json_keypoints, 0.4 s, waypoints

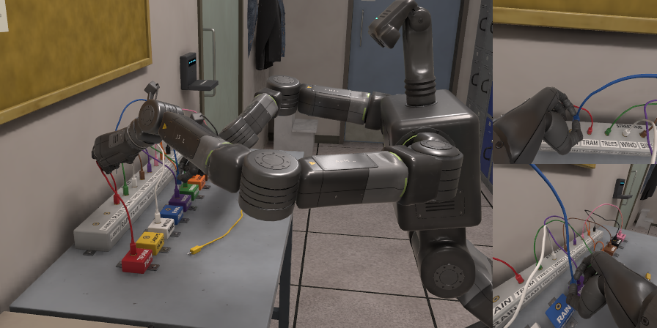R 621 -9 917, 59 18 -78, 38 -92 7, 2, tips 19 34 107, 19 56 109, 7 45 62, -10 43 56, -22 42 51. L 734 111 993, 24 -60 -77, -95 -32 -5, 2, tips 17 -34 107, 18 -56 109, 7 -45 63, -10 -43 56, -22 -41 51. Base. Camera 260 1175 1376, 15 -94 -32, -99 -16 1
{"right": {"points": [549.6, -31.3, 1010.7, 616.6, 0.7, 915.8, 625.0, -19.6, 917.4], "thumb": [18.5, 33.6, 107.0], "index": [18.5, 56.1, 108.9], "middle": [6.7, 45.1, 62.4], "ring": [-10.1, 43.3, 55.8], "little": [-22.1, 42.3, 50.7]}, "left": {"points": [705.1, 183.1, 1084.6, 723.2, 108.0, 992.2, 743.9, 114.9, 993.2], "thumb": [17.3, -33.6, 107.1], "index": [18.5, -56.2, 108.7], "middle": [6.7, -44.7, 62.8], "ring": [-9.9, -43.2, 55.8], "little": [-21.8, -41.1, 51.1]}, "base": [0.0, 0.0, 0.000]}

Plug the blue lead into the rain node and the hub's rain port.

{"right": {"points": [561.7, 7.2, 980.3, 635.5, 40.9, 891.4, 642.3, 22.1, 892.1], "thumb": [19.5, 53.6, 94.0], "index": [23.4, 35.3, 92.8], "middle": [6.7, 44.3, 62.9], "ring": [-10.2, 43.6, 55.7], "little": [-21.7, 42.3, 50.7]}, "left": {"points": [730.8, 200.1, 1008.8, 751.9, 118.7, 922.6, 770.8, 125.4, 923.3], "thumb": [20.3, -54.8, 93.3], "index": [23.5, -35.3, 93.2], "middle": [6.7, -44.8, 62.8], "ring": [-10.1, -43.5, 55.6], "little": [-21.4, -41.1, 51.0]}, "base": [0.0, -0.1, 0.000]}
